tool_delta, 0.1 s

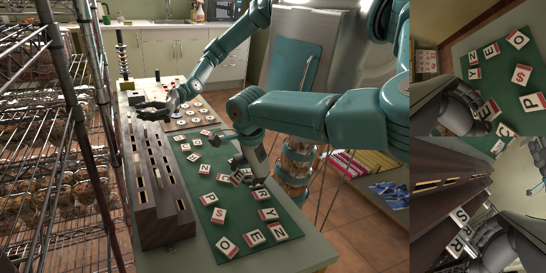R -192 324 657, -93 -7 -35, 35 6 -94, 36, tips 15 21 124, 21 72 125, 4 72 126. L 110 419 477, -27 83 49, -74 -50 45, 28, tips 14 -22 125, 21 -65 126, 4 -66 125. Base. Camera 501, 1 53 85, 100 -3 0

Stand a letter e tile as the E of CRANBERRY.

R495499492503510510501t500500500i500500500m500500500 L499507490484493492485t501493499i500504499m500501500 B500500500
